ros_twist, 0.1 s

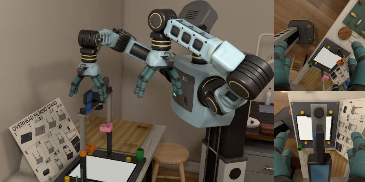R 487 -76 412, 2 -1 -100, 85 -53 2, 112, tips 19 -65 131, 19 65 132, -19 65 131, -19 -65 131. L 312 236 512, 0 0 -100, 100 0 0, 112, tips 19 66 131, 19 -66 131, -19 -66 131, -19 66 131. Base. Camera 683 1182 820, -29 -91 -29, -96 29 4

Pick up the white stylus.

right_twist: {linear: {x: -0.009, y: -0.023, z: 0.096}, angular: {x: 0.00, y: 0.01, z: 0.09}}
right_gripper: {position: 0.091}
right_thumb: {thumb_x: 0.000, thumb_y: 0.000, thumb_z: 0.000}
right_index: {index_x: 0.000, index_y: 0.000, index_z: 0.000}
right_middle: {middle_x: 0.000, middle_y: 0.000, middle_z: 0.000}
right_ring: {ring_x: 0.000, ring_y: 0.000, ring_z: 0.000}
left_twist: {linear: {x: 0.000, y: 0.000, z: 0.000}, angular: {x: 0.00, y: 0.00, z: 0.00}}
left_gripper: {position: 0.112}
left_thumb: {thumb_x: 0.000, thumb_y: 0.000, thumb_z: 0.000}
left_index: {index_x: 0.000, index_y: 0.000, index_z: 0.000}
left_middle: {middle_x: 0.000, middle_y: 0.000, middle_z: 0.000}
left_ring: {ring_x: 0.000, ring_y: 0.000, ring_z: 0.000}
cmd_vel: {linear: {x: 0.000, y: 0.000}, angular: {z: 0.00}}
